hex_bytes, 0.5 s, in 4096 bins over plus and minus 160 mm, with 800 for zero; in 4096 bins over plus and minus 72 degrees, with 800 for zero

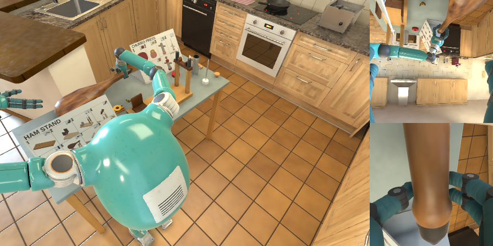R -411 905 1246, -19 93 33, -70 -36 62, 33, tips 0 -25 145, 12 24 146, -12 26 147. L -658 633 680, 46 49 74, -85 1 52, 126, tips 0 75 146, 12 -74 147, -12 -74 147. Base. Camera 1788, 3 75 66, 100 -5 0

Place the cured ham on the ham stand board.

9109AC3A08016BA77BDB7800800800800800800800800800800800800800800800000800800800800800800800800800800800800
